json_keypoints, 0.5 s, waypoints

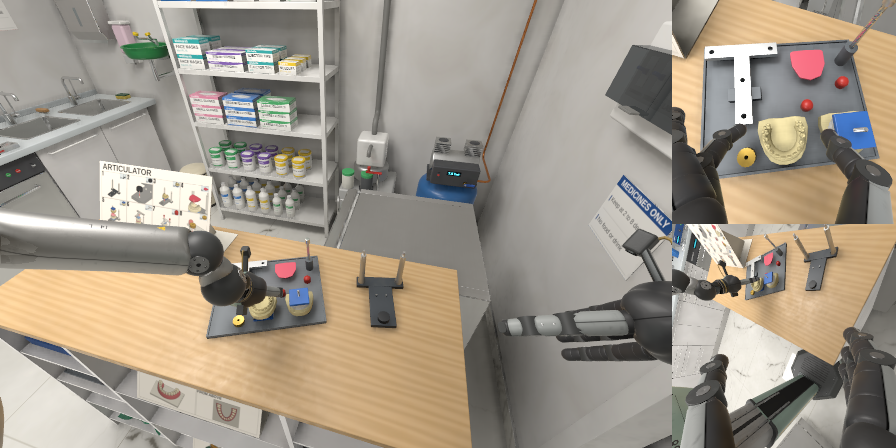R 393 -185 365, 20 64 -74, 42 -74 -52, 126, tips 0 -75 145, 23 74 147, 0 74 147, -23 74 147. L 547 329 91, 55 13 -83, 22 -98 0, 86, tips 0 53 145, 23 -102 129, 0 -51 147, -23 -102 129. Base. Camera 138 20 696, 76 19 -62, 24 -97 0
{"right": {"points": [368.8, -262.1, 453.8, 361.8, -131.4, 402.8, 423.5, -239.5, 326.4], "thumb": [0.0, -75.3, 145.1], "index": [23.0, 73.7, 146.7], "middle": [0.0, 73.7, 146.7], "ring": [-23.0, 73.7, 146.7]}, "left": {"points": [481.5, 313.7, 190.4, 559.0, 277.3, 91.0, 535.7, 380.8, 91.5], "thumb": [0.0, 52.5, 145.0], "index": [23.0, -102.5, 128.7], "middle": [0.0, -51.2, 146.8], "ring": [-23.0, -102.5, 128.7]}, "base": [0.0, 0.0, 0.000]}

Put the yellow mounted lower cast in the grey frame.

{"right": {"points": [368.6, -261.2, 453.8, 361.6, -130.5, 402.9, 423.3, -238.6, 326.4]}, "left": {"points": [481.8, 315.4, 162.2, 559.3, 278.7, 62.9, 536.0, 382.4, 63.3], "thumb": [0.0, 53.4, 144.9], "middle": [0.0, -51.5, 146.8]}, "base": [-0.2, 0.1, 0.000]}
